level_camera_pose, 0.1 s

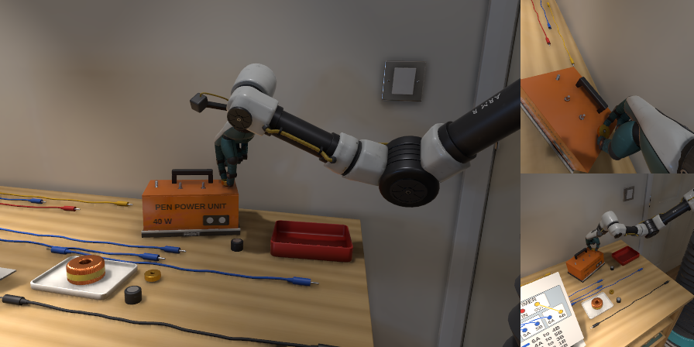R -66 210 821, 1 100 1, -42 0 91, 10, tips 15 30 124, 15 65 125, 7 44 66, -9 41 58, -21 40 53. Base. Camera 1138, 1 23 97, 100 -3 0
R483553455501600501458500591010t500500500i500500500m500500500r500500500l500500500 B500500500

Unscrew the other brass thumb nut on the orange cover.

R483553455500600500419500559000t501517495i503483494m500500498r499501499l500501498
